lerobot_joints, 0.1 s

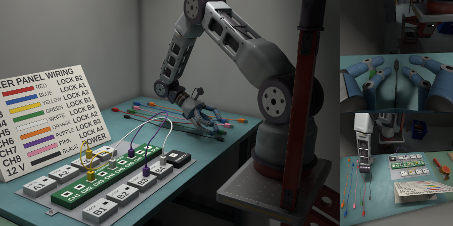R joints 25 55 96 -21 88 -102, 608 -244 40, -87 1 -50, 1 100 0, 46, tips 18 -30 130, 18 32 130, -18 20 147, -18 -19 147. Torso joints 391. Base. Camera 50 986 533, 50 -81 -31, -85 -53 1
{"j1.pos": 24.7, "j2.pos": 54.8, "j3.pos": 95.6, "j4.pos": -20.6, "j5.pos": 87.6, "j6.pos": -101.6, "grip.pos": 37, "thumb_x.pos": 18.4, "thumb_y.pos": -30.4, "thumb_z.pos": 130.0, "index_x.pos": 18.4, "index_y.pos": 32.1, "index_z.pos": 130.3, "middle_x.pos": -18.4, "middle_y.pos": 19.6, "middle_z.pos": 146.7, "ring_x.pos": -18.4, "ring_y.pos": -19.0, "ring_z.pos": 146.7, "t1.pos": 391.4, "forward.pos": 0.0, "left.pos": 0.0, "turn_left.pos": 0.0}

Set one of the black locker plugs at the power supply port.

{"j1.pos": 25.8, "j2.pos": 55.4, "j3.pos": 98.5, "j4.pos": -21.0, "j5.pos": 84.1, "j6.pos": -99.9, "grip.pos": 37, "thumb_x.pos": 18.4, "thumb_y.pos": -29.7, "thumb_z.pos": 129.7, "index_x.pos": 18.4, "index_y.pos": 31.7, "index_z.pos": 129.9, "middle_x.pos": -18.4, "middle_y.pos": 20.0, "middle_z.pos": 146.5, "ring_x.pos": -18.4, "ring_y.pos": -18.5, "ring_z.pos": 147.1, "t1.pos": 391.4, "forward.pos": 0.0, "left.pos": 0.0, "turn_left.pos": 0.0}
